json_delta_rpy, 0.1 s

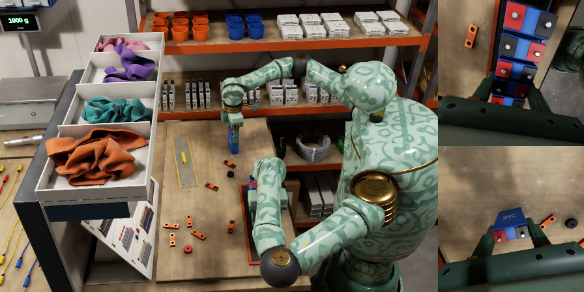R 564 -231 91, 0 0 -100, -51 86 0, 58. L 362 195 97, 0 0 -100, -95 -30 0, 58. Base. Camera 265 1084 1077, 21 -77 -61, -97 -25 -2

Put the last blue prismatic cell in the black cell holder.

{"right": {"position": {"x": -0.3, "y": 0.6, "z": 9.9}, "rotation": {"roll": 0.0, "pitch": 0.0, "yaw": -0.3}, "grip": 0.43}, "left": {"position": {"x": -0.3, "y": 0.0, "z": -0.3}, "grip": 0.65}}
